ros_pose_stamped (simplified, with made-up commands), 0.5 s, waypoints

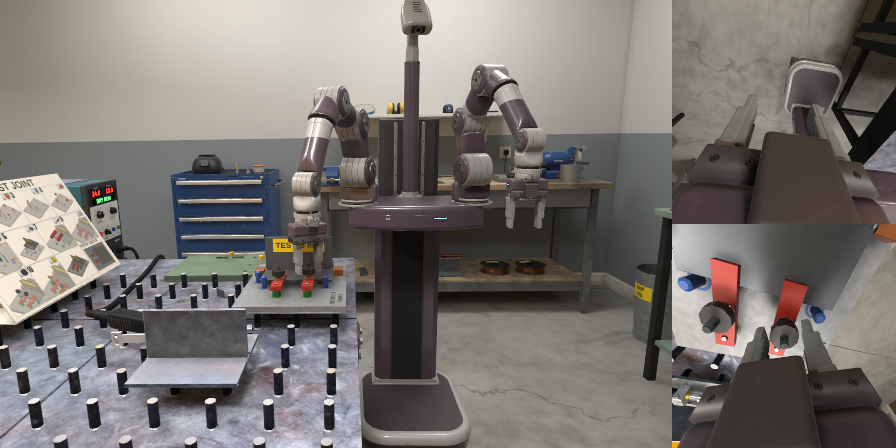R 408 -327 130, 1 0 -100, -44 90 -1, 44. L 329 262 231, -1 0 -100, -3 -100 0, 65. Base. Camera 1570 -211 481, -98 -3 -19, -3 100 -2
right_pose: {position: {x: 0.4079, y: -0.3267, z: 0.1300}, orientation: {x: -0.226, y: 0.974, z: -0.003, w: 0.005}}
right_gripper: {position: 0.0438}
left_pose: {position: {x: 0.3291, y: 0.2619, z: 0.2309}, orientation: {x: 1.000, y: -0.016, z: -0.005, w: 0.002}}
left_gripper: {position: 0.0649}
base: {forward: 0.0000, left: 0.0000, turn_left: 0.000}

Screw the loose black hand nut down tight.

right_pose: {position: {x: 0.4079, y: -0.3271, z: 0.1301}, orientation: {x: -0.740, y: 0.672, z: -0.001, w: 0.006}}
left_pose: {position: {x: 0.3291, y: 0.2621, z: 0.2309}, orientation: {x: 1.000, y: -0.016, z: -0.004, w: 0.002}}
